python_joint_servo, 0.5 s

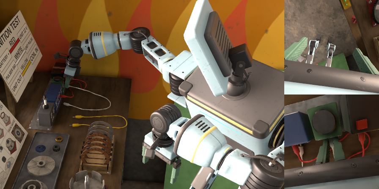R joints 102 112 -92 71 100 -61 6, 214 -833 873, 17 -19 -97, -74 -67 0, 11. L joints 132 7 -85 94 -76 96 -92, 431 -39 1033, 0 0 -100, 0 -100 0, 110. Torso joints 388. Base. Camera 1122 470 1902, -62 -55 -56, -69 72 7
right.servo_j([1.781, 1.951, -1.607, 1.247, 1.741, -1.066, 0.110])
right.gripper.move(0.011)
left.servo_j([2.308, 0.128, -1.477, 1.638, -1.320, 1.676, -1.605])
left.gripper.move(0.110)
torso.move(0.388)
base.move(0.000, 0.000, 0.000)

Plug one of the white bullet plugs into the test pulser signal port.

right.servo_j([1.781, 1.951, -1.608, 1.246, 1.741, -1.065, 0.110])
right.gripper.move(0.026)
base.move(0.000, 0.000, -0.001)
